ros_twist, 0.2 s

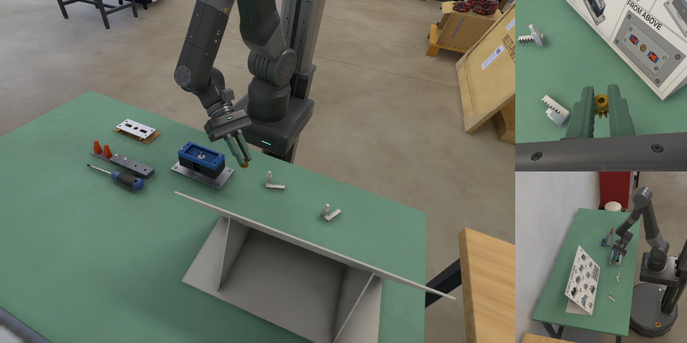R 392 89 127, 35 73 -59, 90 -43 0, 12. Base. Camera 852 330 612, -64 -28 -71, -46 88 7

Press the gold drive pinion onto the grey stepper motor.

twist: {linear: {x: -0.008, y: -0.252, z: -0.005}, angular: {x: 0.05, y: -0.02, z: -0.27}}
gripper: {position: 0.000}
cmd_vel: {linear: {x: 0.000, y: 0.000}, angular: {z: 0.00}}
